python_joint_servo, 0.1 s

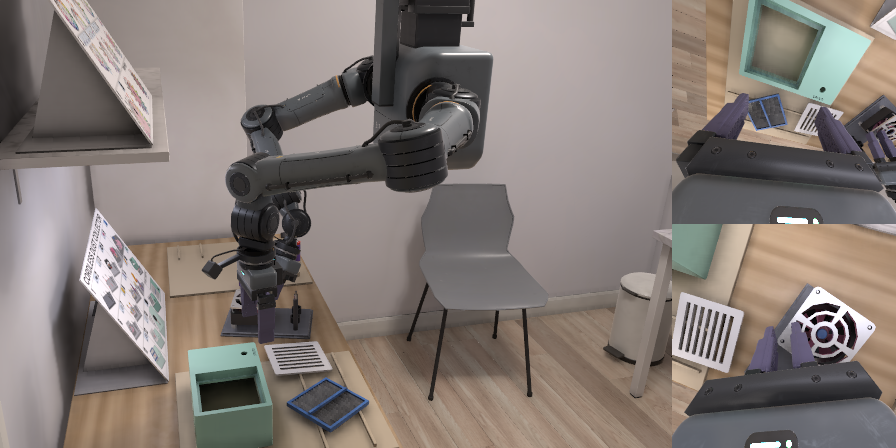R joints 69 14 -112 103 -43 -50 -47, 399 47 905, 44 25 -86, 50 -87 0, 22. L joints 93 61 -107 103 -76 -2 -39, 455 370 1038, 0 0 -100, 17 -98 0, 94. Torso joints 630. Base. Camera 582 1425 1653, -24 -90 -36, -97 24 2
right.servo_j([1.203, 0.246, -1.961, 1.802, -0.753, -0.869, -0.825])
right.gripper.move(0.022)
left.servo_j([1.624, 1.072, -1.859, 1.793, -1.327, -0.030, -0.683])
left.gripper.move(0.094)
torso.move(0.630)
base.move(0.000, 0.000, 0.000)

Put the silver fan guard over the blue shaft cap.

right.servo_j([1.198, 0.242, -1.971, 1.791, -0.734, -0.869, -0.837])
right.gripper.move(0.000)
